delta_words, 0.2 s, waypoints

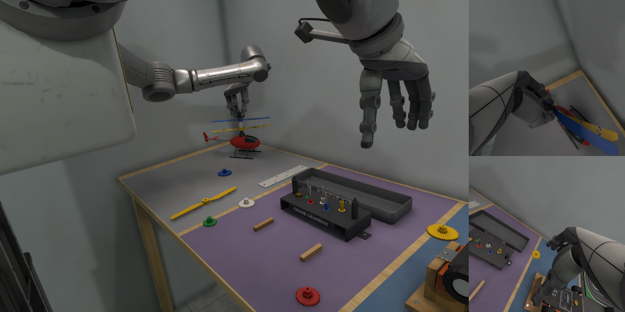R 228 152 463, 0 100 0, 83 0 56, 104, tips 9 -10 133, 25 112 135, 7 113 135, -11 113 131. L -8 247 1168, 0 100 0, 73 -1 -68, 10, tips 16 -37 134, 26 -64 135, 6 -63 135, -11 -46 60. Base. Camera 424, -4 34 94, 99 12 0

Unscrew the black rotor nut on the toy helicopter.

R left 1 up 1 L left 1 up 1 ccw 1 open 1t500501500i500500500m500500500r500500500 B500500500
